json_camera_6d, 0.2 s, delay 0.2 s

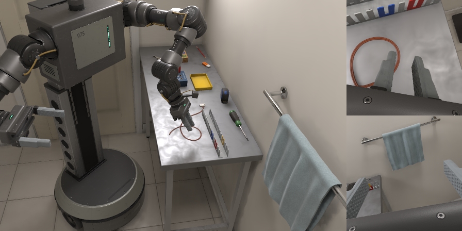R -326 33 827, 99 9 5, -2 63 -77, 110. L 75 46 1324, 45 79 41, -32 58 -75, 25. Camera 1742, 3 -78 -62
{"right": {"position": [-0.326, 0.033, 0.827], "rotation": [0.103, -0.768, -0.632, -0.022, 0.633, -0.774], "gripper": 0.110}, "left": {"position": [0.075, 0.046, 1.324], "rotation": [0.833, -0.204, -0.515, -0.323, 0.576, -0.751], "gripper": 0.025}}

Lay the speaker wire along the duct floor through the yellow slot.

{"right": {"position": [-0.326, 0.032, 0.827], "rotation": [0.103, -0.769, -0.631, -0.021, 0.633, -0.774], "gripper": 0.110}, "left": {"position": [0.084, 0.054, 1.330], "rotation": [0.853, -0.222, -0.472, -0.265, 0.595, -0.759], "gripper": 0.025}}
